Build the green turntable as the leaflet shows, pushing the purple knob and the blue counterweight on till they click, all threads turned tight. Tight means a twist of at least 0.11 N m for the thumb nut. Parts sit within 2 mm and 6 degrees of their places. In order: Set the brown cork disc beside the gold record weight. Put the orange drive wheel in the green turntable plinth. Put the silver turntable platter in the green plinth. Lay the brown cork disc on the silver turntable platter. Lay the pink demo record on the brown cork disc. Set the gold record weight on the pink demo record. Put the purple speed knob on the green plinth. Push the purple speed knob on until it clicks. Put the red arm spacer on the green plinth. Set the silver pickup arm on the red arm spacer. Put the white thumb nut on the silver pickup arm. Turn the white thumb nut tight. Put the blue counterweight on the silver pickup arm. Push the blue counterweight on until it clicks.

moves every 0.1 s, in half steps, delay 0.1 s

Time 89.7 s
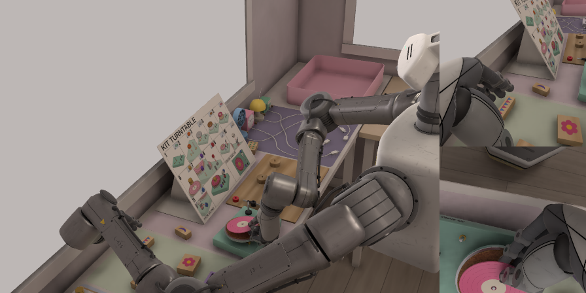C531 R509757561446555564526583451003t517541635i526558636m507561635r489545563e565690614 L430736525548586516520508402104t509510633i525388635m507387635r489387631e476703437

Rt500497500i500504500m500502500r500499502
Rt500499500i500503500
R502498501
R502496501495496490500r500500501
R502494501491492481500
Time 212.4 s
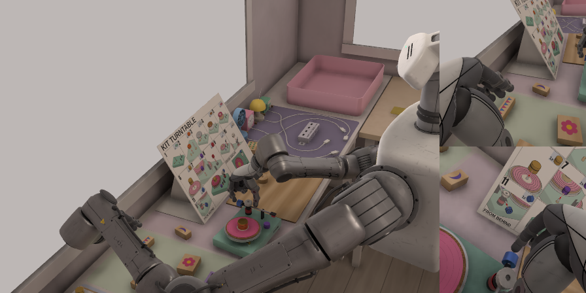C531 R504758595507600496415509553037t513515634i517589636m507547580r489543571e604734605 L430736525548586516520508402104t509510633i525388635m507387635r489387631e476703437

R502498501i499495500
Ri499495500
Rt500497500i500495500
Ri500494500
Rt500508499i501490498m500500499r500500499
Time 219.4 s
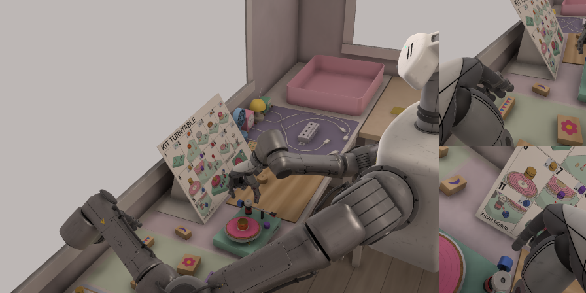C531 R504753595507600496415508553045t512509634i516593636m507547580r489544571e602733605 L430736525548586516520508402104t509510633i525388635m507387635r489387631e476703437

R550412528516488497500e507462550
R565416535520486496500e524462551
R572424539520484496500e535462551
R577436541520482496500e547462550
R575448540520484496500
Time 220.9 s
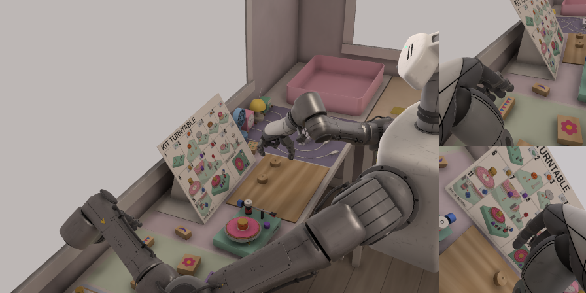C531 R530725611509597524406500535049t511506634i516596636m507547580r489544571e618718624 L430736525548586516520508402104t509510633i525388635m507387635r489387631e476703437

hold
hold
hold
hold
hold
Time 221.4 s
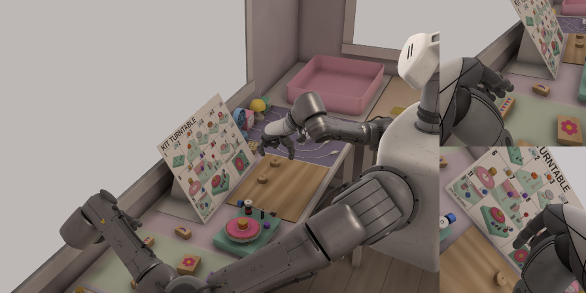C531 R530725611509597524406500535049t511506634i516596636m507547580r489544571e618718624 L430736525548586516520508402104t509510633i525388635m507387635r489387631e476703437

done
